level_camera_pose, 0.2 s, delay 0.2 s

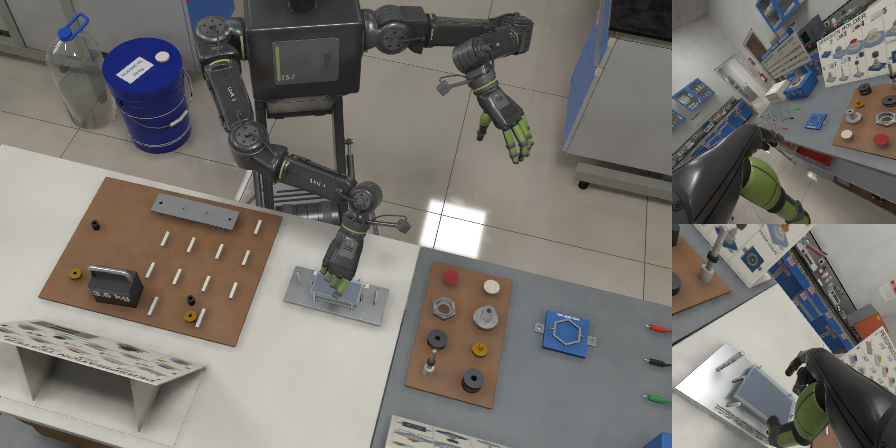R 34 1422 798, -20 98 3, -25 -2 -97, 41, tips 15 8 118, 15 85 119, 6 44 74, -10 41 66, -21 39 59. L 400 1241 1054, 16 97 -20, -59 26 77, 96, tips 15 12 123, 21 -106 124, 4 -106 125, -13 -107 122, -28 -104 102. Base. Camera 1510, 1 83 56, 100 -2 0
R509856450480598503475498403041t500500500i500500500m500500500r500500500l500500500 L600810514516597480441526577096t500500500i500500500m500500500r500500500l500500500 B500500500

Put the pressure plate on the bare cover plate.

R509851450480598503475498403041i500499500
